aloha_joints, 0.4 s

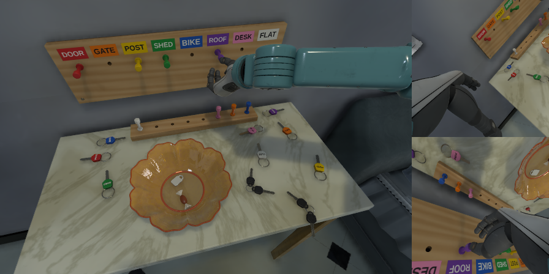R joints 103 47 -97 113 36 -49 -75, 648 -160 227, 100 0 0, 0 50 -86, 21, tips 16 31 124, 24 67 126, 6 67 126. L joints 82 92 -54 121 86 -70 23, 449 400 241, 0 0 -100, -99 15 0, 96, tips 15 12 123, 21 -106 124, 4 -106 125. Torso joints 233. Base. Head -13 49. Camera 173 -17 504, 64 -14 -75, -22 -98 0
[1.434, 1.607, -0.941, 2.121, 1.497, -1.227, 0.399, 1.00, 0.015, 0.012, 0.123, 0.021, -0.106, 0.124, 0.004, -0.106, 0.125, 1.794, 0.814, -1.697, 1.966, 0.621, -0.862, -1.310, 0.21, 0.016, 0.031, 0.124, 0.024, 0.067, 0.126, 0.006, 0.067, 0.126, 0.233, 0.000, 0.000, 0.000, -0.219, 0.854]

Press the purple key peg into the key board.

[1.434, 1.607, -0.941, 2.120, 1.496, -1.227, 0.399, 1.00, 0.015, 0.012, 0.123, 0.021, -0.106, 0.124, 0.004, -0.106, 0.125, 1.796, 0.831, -1.682, 2.007, 0.665, -0.933, -1.256, 0.32, 0.013, 0.021, 0.126, 0.024, 0.067, 0.126, 0.006, 0.066, 0.126, 0.233, 0.000, 0.000, 0.000, -0.219, 0.854]
